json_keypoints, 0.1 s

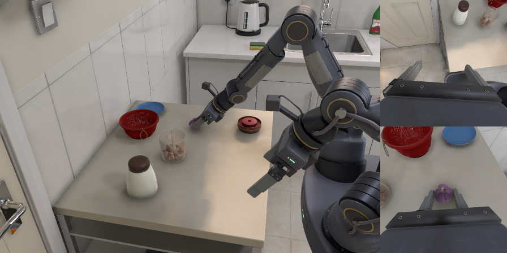R 576 -268 906, 69 -9 -72, -13 -99 0, 46. L 310 283 1150, 53 -12 -84, -21 -98 0, 110. Base. Camera 315 846 1610, 21 -82 -53, -97 -23 -3
{"right": {"points": [493.7, -257.3, 992.6, 580.5, -235.5, 906.1, 571.7, -301.4, 906.2]}, "left": {"points": [245.6, 296.9, 1250.9, 295.9, 219.3, 1150.5, 323.3, 346.4, 1150.2]}, "base": [0.0, 0.0, 0.000]}

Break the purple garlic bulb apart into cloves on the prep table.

{"right": {"points": [493.9, -256.9, 989.6, 580.6, -235.4, 902.9, 571.9, -300.5, 903.1]}, "left": {"points": [245.7, 296.8, 1250.7, 296.1, 219.2, 1150.5, 323.5, 346.3, 1150.2]}}
